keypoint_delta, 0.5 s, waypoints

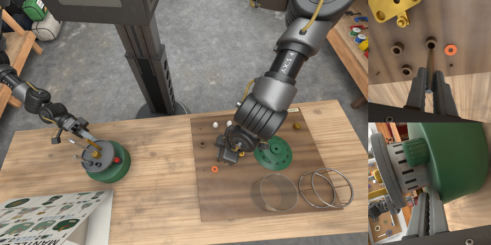R -395 650 249, 81 30 -50, -25 95 16, 3. L 91 618 187, -20 98 7, -32 0 -95, 11. Base. Camera 735, -6 89 45, 100 6 0

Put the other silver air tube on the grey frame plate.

R499502500501498499498507501 L387464489504501510497500490 B500500500
